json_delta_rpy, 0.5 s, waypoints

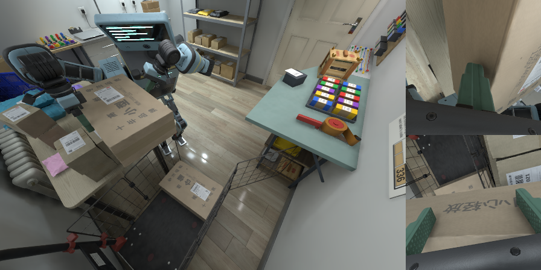R 510 -443 1097, 19 -3 -98, -97 -19 -18, 104. L 445 -168 1101, -26 -61 -75, -1 -77 64, 0. Base. Camera 1095 -294 1490, -53 36 -77, 58 81 -2

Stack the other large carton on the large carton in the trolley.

{"right": {"position": {"x": -1.9, "y": 12.0, "z": 6.8}, "rotation": {"roll": -0.2, "pitch": -0.6, "yaw": -0.3}}, "left": {"position": {"x": -2.4, "y": -10.7, "z": 6.7}, "rotation": {"roll": -2.9, "pitch": -0.5, "yaw": 0.2}}, "base": {"forward": 17.1, "left": 3.3, "turn_left": 0.9}}
